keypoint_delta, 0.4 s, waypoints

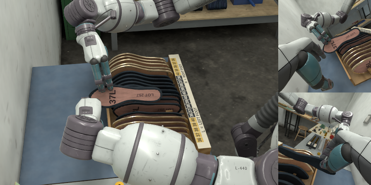R -97 804 962, 24 92 -30, 10 -33 -94, 2, tips 22 45 154, 30 68 155, 6 68 155. L -124 822 784, -4 94 34, 12 34 -93, 78, tips 21 -9 153, 30 -107 155, 5 -107 155. Base. Camera 993, 0 66 75, 100 -1 0

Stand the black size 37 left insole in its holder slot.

R588499470481508567480521573t502518494i499490496m501494498 L500499501500502494499500503t500500500i500500500m500500500 B500500500
